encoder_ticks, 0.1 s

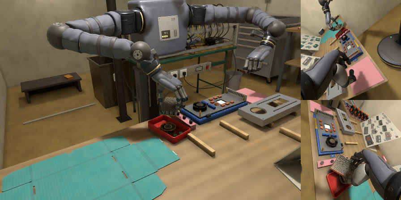R joints 83 74 -95 119 82 -44 2, 472 -248 105, -1 0 -100, 71 70 -1, 52, tips 15 12 125, 21 79 125, 4 79 125, -12 79 122, -28 75 109. L joints 83 65 -91 104 118 -63 -63, 460 234 116, 0 0 -100, 3 100 0, 8, tips 17 -31 106, 18 -64 108, 7 -43 74, -10 -40 66, -21 -39 59. Torso joints 718. Base. Camera 1061 -686 468, -78 46 -43, 53 85 -4
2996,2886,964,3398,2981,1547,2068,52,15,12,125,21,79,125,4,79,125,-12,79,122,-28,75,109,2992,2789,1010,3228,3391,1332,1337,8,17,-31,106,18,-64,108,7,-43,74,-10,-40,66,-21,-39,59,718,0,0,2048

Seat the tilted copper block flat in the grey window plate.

3006,2907,964,3339,3149,1534,1810,37,15,51,115,21,58,121,4,66,121,-12,73,121,-28,74,109,2992,2790,1011,3229,3390,1332,1337,8,17,-31,106,18,-64,108,7,-43,74,-10,-40,65,-21,-39,59,718,0,0,2048
